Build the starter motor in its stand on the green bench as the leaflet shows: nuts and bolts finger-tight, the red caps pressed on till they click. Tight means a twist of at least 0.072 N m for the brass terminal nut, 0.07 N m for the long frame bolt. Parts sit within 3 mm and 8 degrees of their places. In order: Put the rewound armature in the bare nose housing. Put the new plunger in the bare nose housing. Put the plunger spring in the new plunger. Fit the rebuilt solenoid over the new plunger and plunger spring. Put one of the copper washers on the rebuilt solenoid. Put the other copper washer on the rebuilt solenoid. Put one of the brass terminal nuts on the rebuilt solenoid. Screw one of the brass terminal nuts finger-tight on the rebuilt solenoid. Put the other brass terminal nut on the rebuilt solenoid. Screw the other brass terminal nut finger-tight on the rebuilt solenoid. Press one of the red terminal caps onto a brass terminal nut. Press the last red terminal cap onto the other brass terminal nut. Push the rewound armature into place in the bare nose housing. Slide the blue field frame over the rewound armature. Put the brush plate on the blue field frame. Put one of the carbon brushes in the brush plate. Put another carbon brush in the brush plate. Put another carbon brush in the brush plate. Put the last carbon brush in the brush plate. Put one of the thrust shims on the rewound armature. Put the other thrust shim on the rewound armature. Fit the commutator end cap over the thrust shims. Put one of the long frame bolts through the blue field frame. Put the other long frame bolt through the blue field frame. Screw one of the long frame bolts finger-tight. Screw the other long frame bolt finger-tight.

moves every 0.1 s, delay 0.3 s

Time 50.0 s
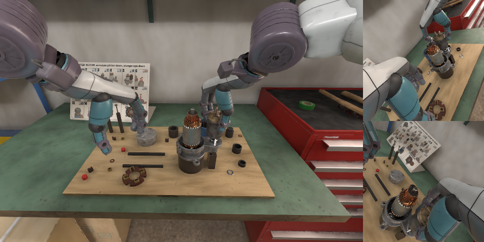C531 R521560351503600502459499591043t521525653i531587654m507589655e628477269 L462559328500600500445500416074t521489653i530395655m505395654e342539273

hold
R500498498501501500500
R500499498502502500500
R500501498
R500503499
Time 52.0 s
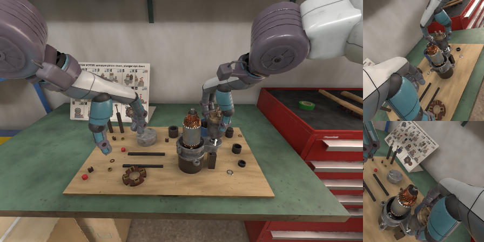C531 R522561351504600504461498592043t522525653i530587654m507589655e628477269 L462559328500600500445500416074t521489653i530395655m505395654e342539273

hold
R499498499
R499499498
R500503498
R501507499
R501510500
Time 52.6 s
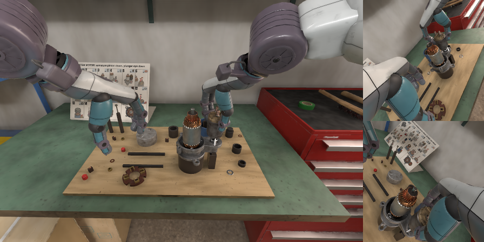C531 R521561351504600504461498592043t522525653i529587655m507588655e627477269 L462559328500600500445500416074t521489653i530395655m505395654e342539273

R500511500
R500509500
R500507499
R500507500
hold
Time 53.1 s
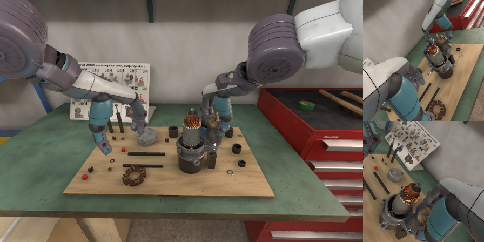C531 R521566351503600504461497592043t522525653i529587655m507589655e627478271 L462559328500600500445500416074t521489653i530395655m505395654e342539273

hold
hold
R500497500e502502499
R500487500500500500500
R500481500
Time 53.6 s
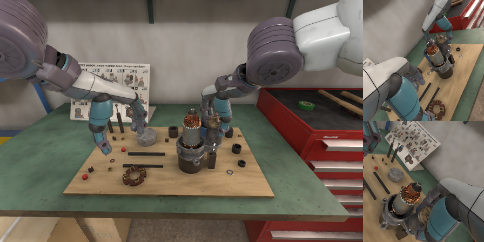C531 R521566351503600504461497592042t521525653i529587655m507589655e627478271 L462559328500600500445500416074t521489653i530395655m505395654e342539274

R499480499
R499487498
Rt501524494
hold
hold
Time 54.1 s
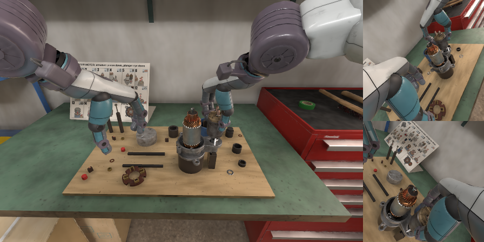C531 R521560351503600504461497592043t522525653i529587655m507588655e628477269 L462558327500600500445500416074t521489653i530395655m505395654e342539274

hold
hold
R500498499500498500500
R501500500500496501500
R501502500
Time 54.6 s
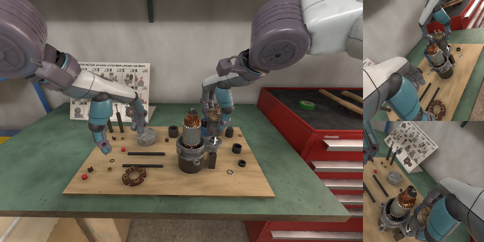C531 R521559351503600504461497592043t522525653i529587655m507588655e628477268 L462559327500600500445500416074t521489653i530395655m505395654e342539273

R501503500
R500501500
hold
hold
R499499500t500524494i500485496m500491497
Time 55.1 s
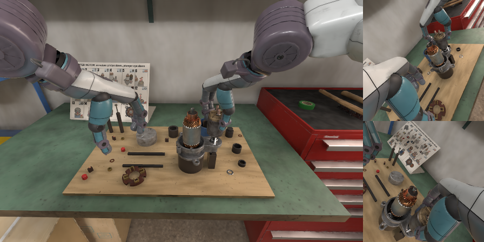C531 R521561351502600504458497591043t522525653i529587655m507588655e629478268 L462559327500600500445500416074t521489653i530395655m505395654e342539273

R498499500
R498498499
R499498498
R501498497
R502498497
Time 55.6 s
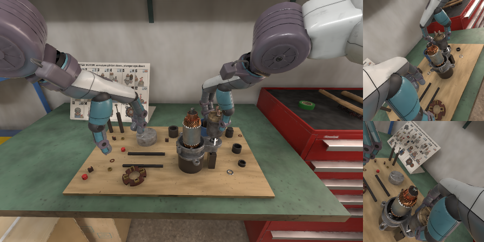C531 R521561351502600504458497591043t521525653i530587655m507588655e629478269 L462559327500600500445500416074t521489653i530395655m505395654e342539273

R502498499
R502498501
R502499502
R501498502
R499498502
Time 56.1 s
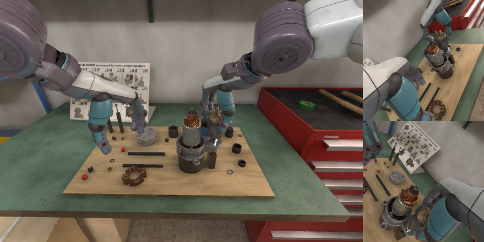C531 R521561350502600505458497591043t521525653i530587655m507588655e629478268 L462559327500600500445500416074t521489653i530395655m505395654e342539273

R498498501
R497499500
R497498498
R498499498
R500503498
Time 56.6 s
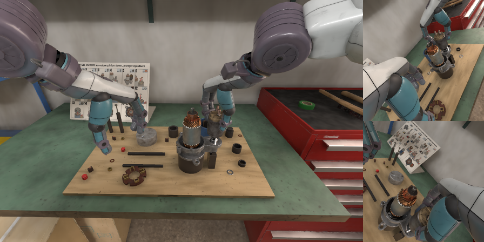C531 R521561351502600504458497591043t521525653i530587655m507588655e629478269 L462559327500600500445500416074t521489653i530395655m505395654e342539273

R502508499
R502510499
R501510500
R500509500
R499506500
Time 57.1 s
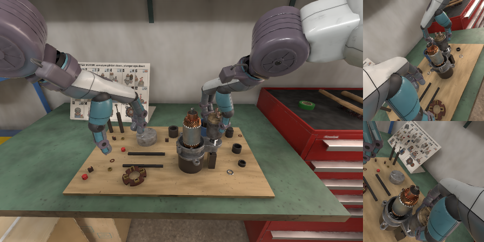C531 R521563351502600504458497591043t521525653i530587655m507588655e629479270 L462559328500600500445500416074t521489653i530395655m505395654e342539274

R499502499
R500499499
hold
hold
R500500500t501519496i500489497m500493498
